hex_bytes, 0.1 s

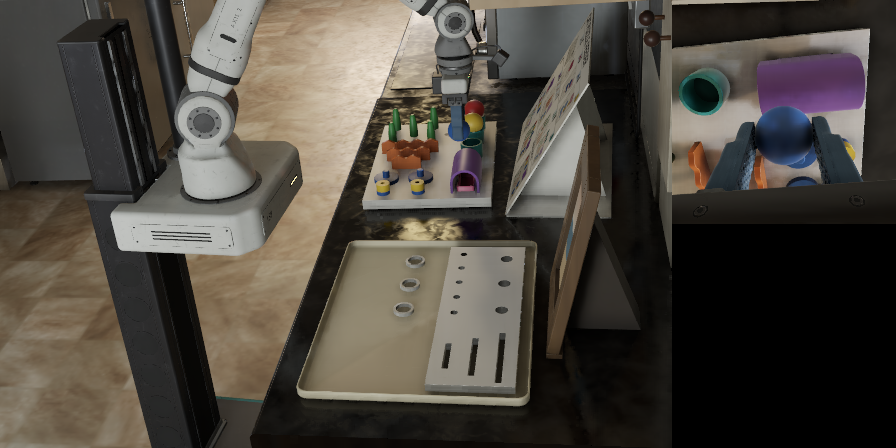R 148 812 1826, -1 100 0, -17 -1 -98, 42. Base. Camera 939, -5 48 88, 99 11 0

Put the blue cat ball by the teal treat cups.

82D700846800800800B3A800800800
